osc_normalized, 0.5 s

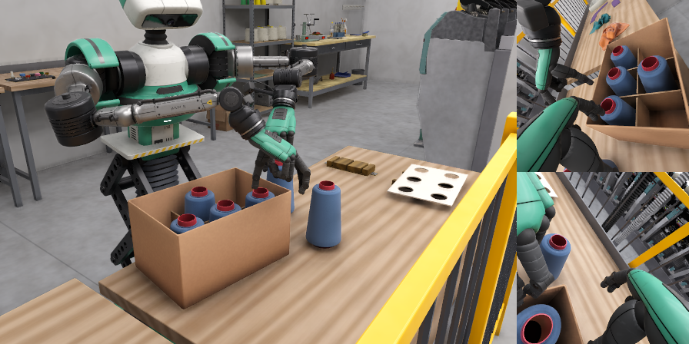R 587 -41 223, -1 -1 -100, 78 62 -1, 90, tips 15 -6 124, 24 99 125, 7 99 126, -10 40 66, -22 39 59. L 467 63 225, 1 0 -100, -54 84 0, 90, tips 15 6 124, 24 -99 126, 6 -99 125, -10 -41 63, -22 -40 56. Base. Camera 1183 -675 597, -67 64 -37, 69 72 0

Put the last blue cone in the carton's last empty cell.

[-0.001, 0.685, -0.040, 0.000, 0.000, 0.000, -0.87, 0.000, 0.000, 0.000, 0.000, 0.000, 0.000, 0.000, 0.000, 0.000, 0.000, 0.000, 0.000, 0.000, 0.000, 0.000, -0.320, 0.631, 0.028, 0.001, -0.007, -0.049, -0.87, 0.000, 0.000, 0.000, 0.000, 0.000, 0.000, 0.000, 0.000, 0.000, 0.000, 0.001, 0.010, -0.001, 0.001, 0.009, 0.000, 0.000, 0.000]
